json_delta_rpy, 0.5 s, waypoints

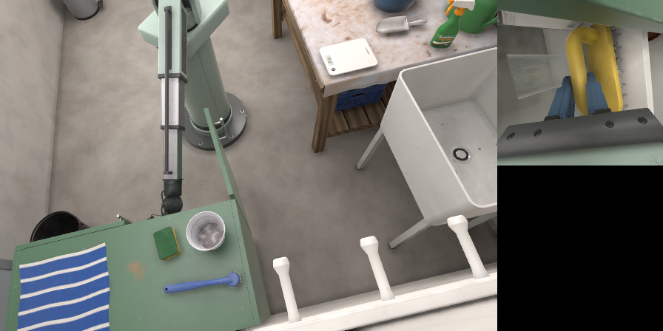R 503 -857 75, 23 -78 -58, -45 44 -78, 22. Camera 1011 -761 1346, -30 30 -90, 84 54 -10

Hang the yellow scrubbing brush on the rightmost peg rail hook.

{"arm": {"position": {"x": 29.6, "y": 138.0, "z": 110.9}, "rotation": {"roll": 6.8, "pitch": -9.5, "yaw": -1.4}, "grip": 0.00}}
